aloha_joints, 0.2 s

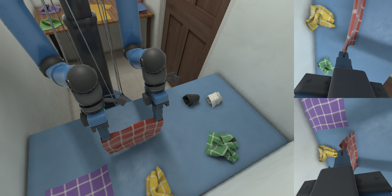R joints -28 20 101 -8 -103 111, 552 3 959, 34 2 -94, -94 -7 -34, 2. L joints -2 11 115 -2 -107 -84, 538 207 960, 33 2 -94, -94 -8 -33, 2. Torso joints 699. Base. Camera 786 62 1444, -57 22 -79, 33 94 2
[-0.035, 0.193, 2.004, -0.033, -1.863, -1.471, 0.02, -0.494, 0.354, 1.765, -0.144, -1.802, 1.940, 0.02, 0.699, 0.000, 0.000, 0.000]

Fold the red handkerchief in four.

[-0.034, 0.204, 2.002, -0.031, -1.870, -1.477, 0.00, -0.491, 0.361, 1.764, -0.147, -1.807, 1.935, 0.00, 0.699, 0.000, 0.000, 0.000]
